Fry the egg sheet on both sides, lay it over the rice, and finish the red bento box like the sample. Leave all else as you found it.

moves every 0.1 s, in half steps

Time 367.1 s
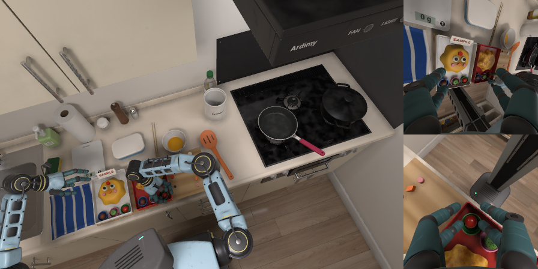C563 R438782313542587473446500416032t518476631i519524631m481522630r481478630e490715323 L356740318547585524575447539086t519551631i519449631m481449631r481551631e333714230

R503456498
R503436498m500501500e500466500
R503432498
R502438499
R502460499
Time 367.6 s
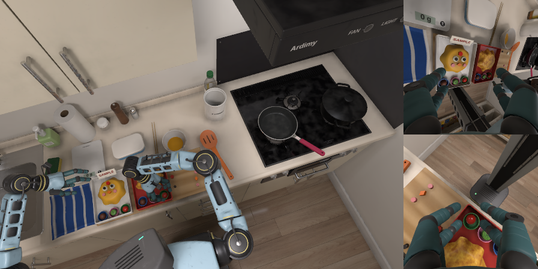C563 R438771313542587473446500416032t518476631i519524631m481524631r481476631e491709323 L356740318547585524575447539086t519551631i519449631m481449631r481551631e333714230

hold
hold
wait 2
Rt500498501i500502501m500502501r500498501
Rt500488503i500512503m500512503r500488503
Rt500474503i500527503m500527503r500473503
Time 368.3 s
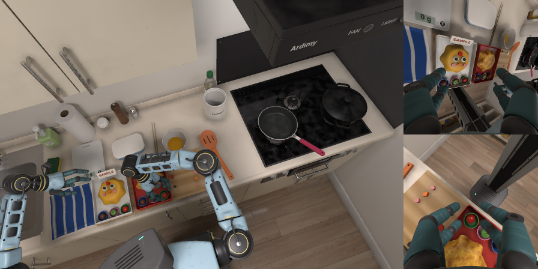C563 R438768313542587473446500416039t518472633i519527632m481528632r481473633e491708323 L356740318547585524575447539086t519551631i519449631m481449631r481551631e333714230

Rt500467500i500536500m500535500r500464500
Rt500471497i500531497m500531497r500469497
hold
hold
Rm500503499
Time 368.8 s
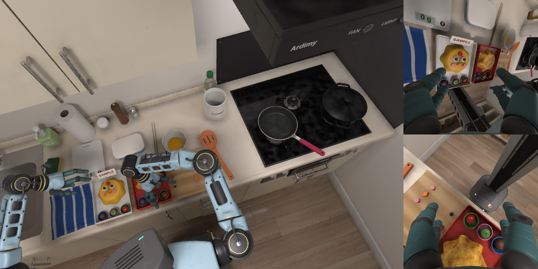C563 R438768313542587473446500416112t518435632i519564632m481564632r481436632e491708323 L356740318547585524575447539086t519551631i519449631m481449631r481551631e333714230

hold
R506496506502492503500t500512500i500489500m500489500r500512500
R513494520502480511500m500488500
R521492541503460520500i500489499m500489499r500510499
R529494562503438528500t500509499i500490499m500490499r500509499e550482512
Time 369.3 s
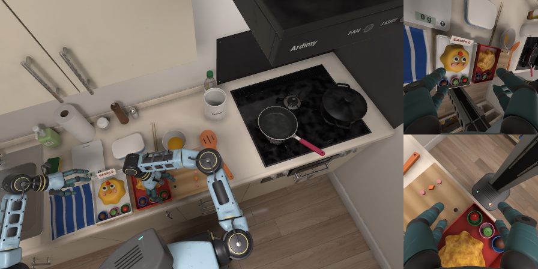C563 R440768318539590480459497409091t518446632i519554631m481554631r481446632e494707324 L356740318547585524575447539086t519551631i519449631m481449631r481551631e333714230

R535494577505424535500t500509499i500490499m500489499r500510499
R539496582507418538500t500510496i500489494m500488493r500511495
R539508582506418536500t500511488i500487488m500487487r500512489
R535528577506422534500t500517483i500483483m500484483r500517483
R528552560505438527500t500514485i500486485m500487486r500514485e564522505
